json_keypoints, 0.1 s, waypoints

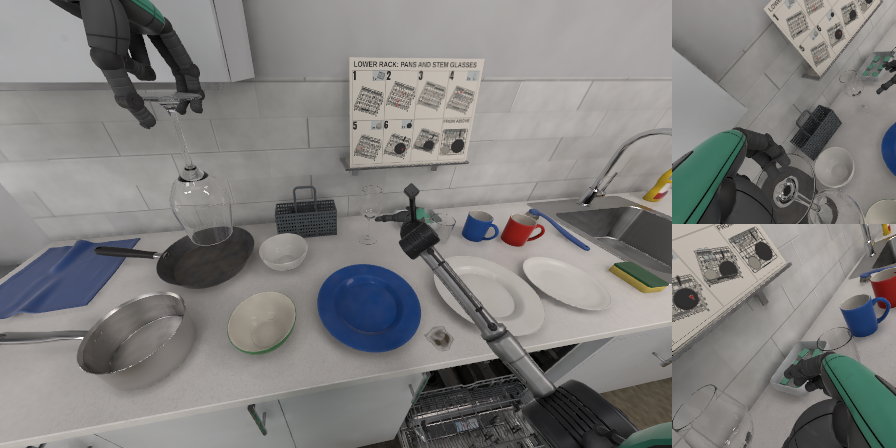R 645 -266 1081, 85 32 -41, 34 -94 -1, 96, tips 16 -12 123, 22 106 124, 4 106 126, -13 107 122, -28 103 103. L 429 149 1401, 7 -2 -100, -94 34 -7, 49, tips 15 -15 124, 24 -83 125, 6 -75 124, -10 -43 56, -22 -42 51. Base. Head -8 33. Camera 100 -12 1440, 82 -11 -57, -13 -99 0
{"right": {"points": [542.2, -304.3, 1130.2, 624.9, -211.7, 1081.7, 664.6, -320.7, 1080.0], "thumb": [15.6, -12.1, 122.6], "index": [21.5, 105.6, 124.3], "middle": [3.8, 106.2, 125.5], "ring": [-12.6, 106.6, 121.6], "little": [-27.6, 103.3, 102.8]}, "left": {"points": [420.8, 151.5, 1520.4, 397.0, 161.0, 1398.2, 461.8, 137.3, 1403.3], "thumb": [15.4, -14.8, 123.9], "index": [23.8, -83.5, 124.7], "middle": [6.4, -74.6, 123.8], "ring": [-10.3, -43.0, 55.9], "little": [-22.1, -42.3, 50.8]}, "base": [0.0, 0.0, 0.000], "head": [-0.135, 0.576]}

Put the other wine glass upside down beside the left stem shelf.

{"right": {"points": [588.7, -284.3, 1115.2, 671.3, -191.7, 1066.6, 711.0, -300.7, 1064.8], "thumb": [15.5, -12.5, 123.7], "index": [21.5, 105.7, 124.5], "middle": [3.8, 106.8, 125.4], "ring": [-12.6, 107.4, 121.4], "little": [-28.3, 103.8, 102.7]}, "left": {"points": [419.7, 152.1, 1520.9, 403.0, 158.4, 1399.1, 454.3, 139.2, 1403.5], "thumb": [16.2, -31.0, 122.4], "index": [22.6, -71.0, 124.2], "middle": [6.3, -69.9, 123.2], "ring": [-9.7, -41.7, 56.4], "little": [-21.5, -41.5, 51.6]}, "base": [0.5, -0.4, 0.000], "head": [-0.131, 0.575]}
